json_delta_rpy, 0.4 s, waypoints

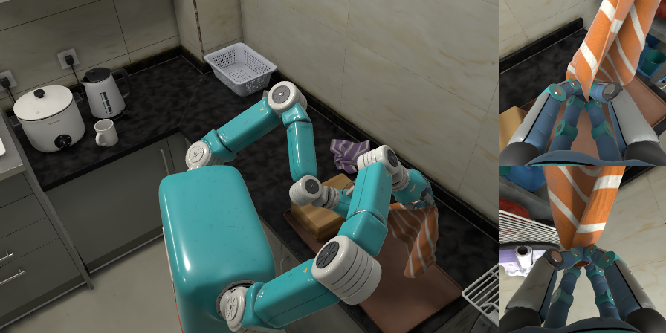R 541 -168 400, 68 -7 -73, 68 42 59, 0, tips 0 -6 124, 4 0 123, 0 7 126, -7 0 127. L 466 -62 271, 86 -23 -46, 8 -83 56, 0, tips 0 7 124, 4 0 123, 0 -5 127, -8 0 128. Base. Camera -28 -786 1259, 15 71 -69, 96 -27 -7

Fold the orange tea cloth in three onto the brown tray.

{"right": {"position": {"x": -13.0, "y": -15.9, "z": -13.1}, "rotation": {"roll": 15.1, "pitch": -0.4, "yaw": -6.3}, "thumb": {"thumb_x": 0.0, "thumb_y": 34.8, "thumb_z": -33.2}, "index": {"index_x": -41.9, "index_y": 0.0, "index_z": -53.1}, "middle": {"middle_x": 0.0, "middle_y": -46.1, "middle_z": -56.7}, "ring": {"ring_x": 50.2, "ring_y": 0.0, "ring_z": -58.8}}, "left": {"position": {"x": -15.5, "y": 7.2, "z": 8.1}, "rotation": {"roll": 3.3, "pitch": 5.4, "yaw": -4.5}, "thumb": {"thumb_x": 0.0, "thumb_y": -36.3, "thumb_z": -34.4}, "index": {"index_x": -40.1, "index_y": 0.0, "index_z": -50.6}, "middle": {"middle_x": 0.0, "middle_y": 52.8, "middle_z": -62.7}, "ring": {"ring_x": 52.4, "ring_y": 0.0, "ring_z": -62.7}}}
